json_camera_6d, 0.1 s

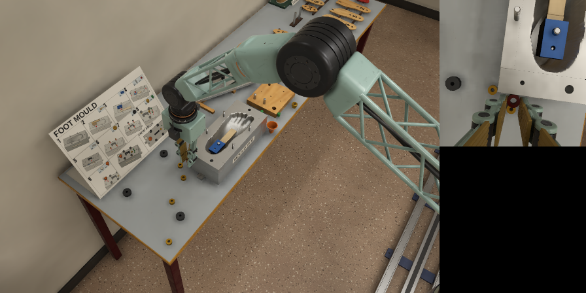R -118 43 1354, -2 61 79, 80 48 -35, 21. Base. Camera 1187, 1 -62 -79
{"arm": {"position": [-0.118, 0.043, 1.354], "rotation": [0.593, -0.629, 0.502, 0.805, 0.476, -0.354], "gripper": 0.021}, "base": [0.000, 0.000, 0.000]}

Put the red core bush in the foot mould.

{"arm": {"position": [-0.117, 0.013, 1.317], "rotation": [0.549, -0.652, 0.522, 0.836, 0.434, -0.336], "gripper": 0.012}, "base": [0.000, 0.000, 0.000]}
